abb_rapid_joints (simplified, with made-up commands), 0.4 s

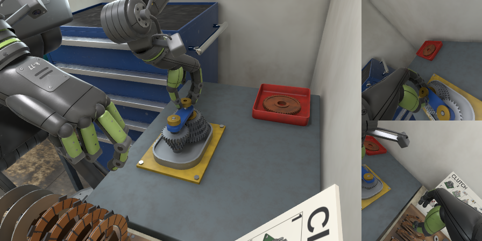R joints 113 63 -124 130 -128 55 -108, 432 -217 191, 0 1 -100, 98 17 0, 44, tips 15 17 125, 24 76 126, 6 76 125, -10 40 66, -22 39 60. L joints 85 10 -104 96 67 -109 153, 441 60 116, -1 0 -100, -41 -91 1, 20, tips 15 -28 124, 24 -62 125, 7 -63 125, -10 -43 56, -22 -41 51. Torso joints 465. Base. Camera 653 -393 410, -37 73 -57, 91 40 -8
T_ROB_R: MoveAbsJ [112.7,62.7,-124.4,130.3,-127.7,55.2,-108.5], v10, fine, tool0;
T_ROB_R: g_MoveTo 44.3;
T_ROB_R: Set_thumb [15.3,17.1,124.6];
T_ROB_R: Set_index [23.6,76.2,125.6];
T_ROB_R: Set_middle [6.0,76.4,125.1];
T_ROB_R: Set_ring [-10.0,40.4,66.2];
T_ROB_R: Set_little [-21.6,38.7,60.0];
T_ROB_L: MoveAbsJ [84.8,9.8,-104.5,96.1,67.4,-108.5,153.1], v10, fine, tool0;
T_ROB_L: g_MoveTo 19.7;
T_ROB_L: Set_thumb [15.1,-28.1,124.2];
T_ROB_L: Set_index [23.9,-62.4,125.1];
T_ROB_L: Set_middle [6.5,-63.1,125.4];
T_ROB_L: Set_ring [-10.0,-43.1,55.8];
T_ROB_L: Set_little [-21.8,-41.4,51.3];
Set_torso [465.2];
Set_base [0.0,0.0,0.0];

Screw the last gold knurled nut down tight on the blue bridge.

T_ROB_R: MoveAbsJ [113.4,62.8,-124.2,130.4,-126.8,55.5,-109.0], v10, fine, tool0;
T_ROB_R: g_MoveTo 44.7;
T_ROB_R: Set_thumb [15.6,16.9,124.6];
T_ROB_R: Set_index [23.5,76.9,125.5];
T_ROB_R: Set_middle [6.0,77.2,125.1];
T_ROB_R: Set_ring [-10.0,40.4,66.3];
T_ROB_R: Set_little [-21.3,38.6,60.0];
T_ROB_L: MoveAbsJ [88.1,12.7,-108.6,104.0,61.7,-101.8,143.8], v80, fine, tool0;
T_ROB_L: g_MoveTo 4.7;
T_ROB_L: Set_thumb [16.2,-45.0,119.2];
T_ROB_L: Set_index [22.8,-55.0,123.1];
T_ROB_L: Set_middle [6.0,-55.6,122.5];
T_ROB_L: Set_ring [-10.3,-42.6,56.0];
T_ROB_L: Set_little [-21.1,-40.6,52.1];
Set_torso [460.9];
